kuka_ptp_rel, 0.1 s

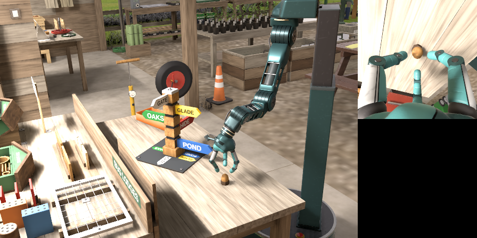R joints -75 31 71 -23 -69 -144, 252 498 82, 0 -1 -100, -76 -65 1, 51, tips 0 -34 152, 29 17 152, -30 17 153. Torso joints 636. Base. Camera -89 1878 892, 34 -86 -38, -94 -35 -5

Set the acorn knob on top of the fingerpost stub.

PTP_REL {A1 0.02, A2 -0.11, A3 0.06, A4 0.15, A5 0.20, A6 -0.24}
